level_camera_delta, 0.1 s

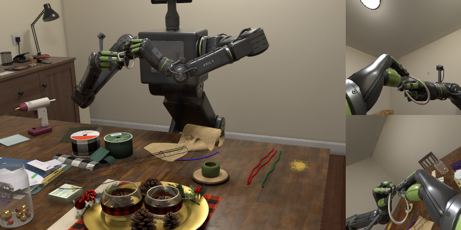R -195 242 1537, 88 0 -48, -46 -23 -86, 0, tips 15 39 126, 25 51 126, 6 52 126, -10 43 56, -22 42 51. L -173 215 1545, -93 6 37, 14 97 20, 0, tips 15 -38 125, 24 -49 125, 7 -52 127, -10 -42 56, -22 -42 51. Camera 580, -1 29 96, 100 3 0

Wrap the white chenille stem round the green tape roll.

R495498502488501506501t501513496i498493497m500494497r499500500l501500500 L503508488537508486500t501488496i498505498m499508496r500500500l501500500
